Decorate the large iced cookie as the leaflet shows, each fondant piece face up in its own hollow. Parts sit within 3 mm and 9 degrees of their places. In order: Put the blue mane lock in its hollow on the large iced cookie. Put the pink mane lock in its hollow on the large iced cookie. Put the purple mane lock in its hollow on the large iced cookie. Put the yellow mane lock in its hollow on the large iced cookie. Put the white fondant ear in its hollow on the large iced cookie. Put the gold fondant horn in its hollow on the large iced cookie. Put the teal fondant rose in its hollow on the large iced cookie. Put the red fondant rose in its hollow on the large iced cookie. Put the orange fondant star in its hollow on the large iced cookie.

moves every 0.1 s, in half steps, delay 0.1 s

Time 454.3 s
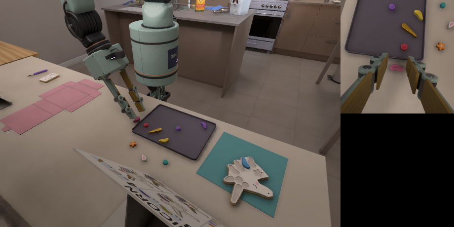C538 R467608391543587474448500415042e434417420

R499522496
R500522500
R500516500
R498510499
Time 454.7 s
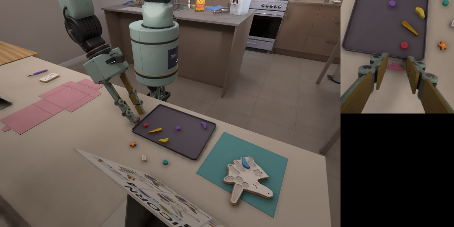C538 R467612390543586475449500414042e433421417

R500504500
hold
hold
R500500500500500500488
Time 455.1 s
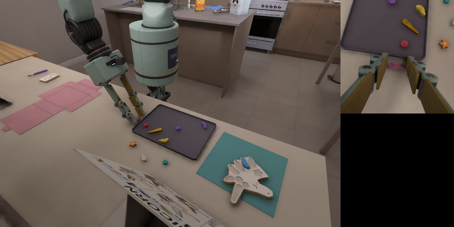C538 R467613390543586475449500414042e432422416

hold
hold
hold
hold
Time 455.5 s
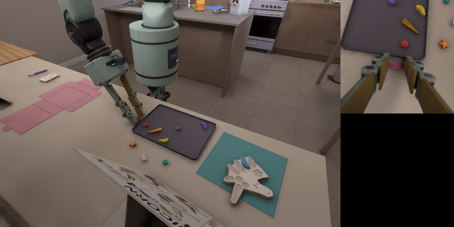C538 R467613390543586475449500414035e432422416

hold
R500500500500500500493
R500500500500500500504
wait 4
R500482500
R502464499500502500500
R518454487500514500500
R539458472500526500500
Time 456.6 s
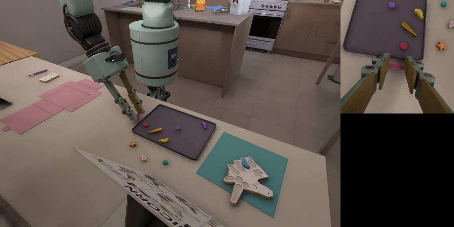C538 R467609390543586474448500415035e433419418

R553472459500534500500
R556482458499538502500
R554490455498540499500
R556492456498542499500
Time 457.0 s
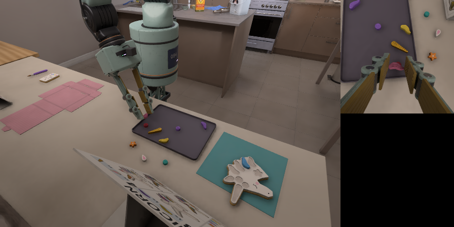C538 R478603382535587465429501430035e448412419

R556492458498542501500
R556494456498540501500
R556494456498540501500
R556496456498542501500
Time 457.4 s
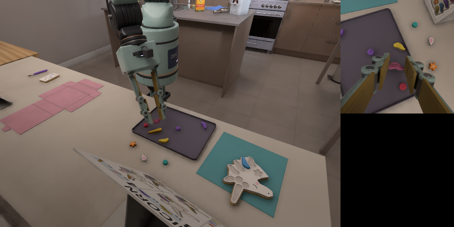C538 R489602373524587457412501453035e467411416

R556498456498542501500
R556498456498540501500
R556498456497540503500
R556498456499540504500
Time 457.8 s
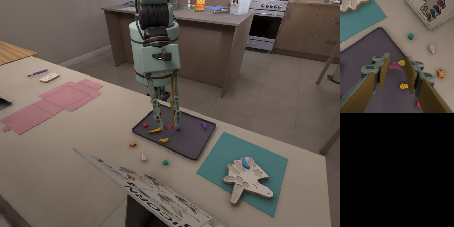C538 R501601364511587451402501480035e488410414

R556498458499542504500
R554500457499540502500
R553500461498538501500
R548500462498536501500
